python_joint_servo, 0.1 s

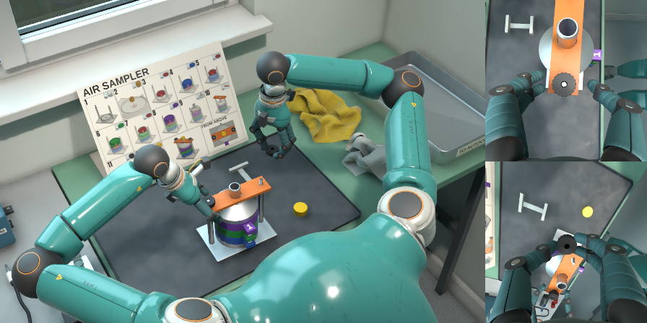R joints 111 68 -61 107 105 -104 -137, 465 -179 209, 0 -1 -100, -91 -41 1, 23, tips 0 -21 145, 12 19 147, -12 20 146. L joints 94 59 -51 118 -81 74 -102, 427 19 155, 0 -50 -86, -100 2 -1, 66, tips 0 42 145, 12 -41 147, -12 -41 146. Torso joints 414. Base. Camera -433 431 1222, 62 -36 -70, -52 -85 -1
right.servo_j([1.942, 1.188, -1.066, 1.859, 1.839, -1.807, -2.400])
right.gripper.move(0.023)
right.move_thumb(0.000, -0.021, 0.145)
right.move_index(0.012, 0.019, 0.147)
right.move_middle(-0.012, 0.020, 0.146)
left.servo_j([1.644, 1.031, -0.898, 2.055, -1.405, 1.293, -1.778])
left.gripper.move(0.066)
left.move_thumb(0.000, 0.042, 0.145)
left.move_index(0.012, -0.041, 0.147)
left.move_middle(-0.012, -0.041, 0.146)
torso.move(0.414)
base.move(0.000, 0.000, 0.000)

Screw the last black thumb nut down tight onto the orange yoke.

right.servo_j([1.972, 1.130, -1.039, 1.880, 1.872, -1.836, -2.469])
right.gripper.move(0.008)
right.move_thumb(0.000, -0.012, 0.143)
right.move_index(0.012, 0.012, 0.145)
right.move_middle(-0.012, 0.013, 0.144)
left.servo_j([1.644, 1.032, -0.897, 2.056, -1.405, 1.292, -1.777])
left.gripper.move(0.067)
left.move_thumb(0.000, 0.043, 0.145)
